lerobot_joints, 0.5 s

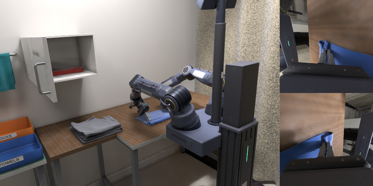R joints 4 84 17 46 -27 104 -69, 471 -125 23, -75 -2 -66, -66 -1 75, 4. L joints 3 84 17 47 -24 102 -66, 468 106 24, -75 -1 -66, 66 1 -75, 5. Torso joints 538. Base. Camera -726 942 665, 81 -52 -28, -55 -83 -6
{"right_j1.pos": 3.7, "right_j2.pos": 83.8, "right_j3.pos": 17.0, "right_j4.pos": 46.4, "right_j5.pos": -26.5, "right_j6.pos": 103.9, "right_j7.pos": -68.9, "right_grip.pos": 4, "left_j1.pos": 2.5, "left_j2.pos": 83.8, "left_j3.pos": 16.6, "left_j4.pos": 47.3, "left_j5.pos": -23.7, "left_j6.pos": 102.3, "left_j7.pos": -66.4, "left_grip.pos": 4, "t1.pos": 538.0, "forward.pos": 0.0, "left.pos": 0.0, "turn_left.pos": 0.0}

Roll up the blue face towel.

{"right_j1.pos": 3.7, "right_j2.pos": 83.4, "right_j3.pos": 16.9, "right_j4.pos": 47.6, "right_j5.pos": -26.6, "right_j6.pos": 103.5, "right_j7.pos": -68.8, "right_grip.pos": 5, "left_j1.pos": 3.0, "left_j2.pos": 82.8, "left_j3.pos": 16.7, "left_j4.pos": 49.8, "left_j5.pos": -23.2, "left_j6.pos": 101.0, "left_j7.pos": -65.3, "left_grip.pos": 5, "t1.pos": 538.0, "forward.pos": -0.1, "left.pos": 0.2, "turn_left.pos": 0.0}
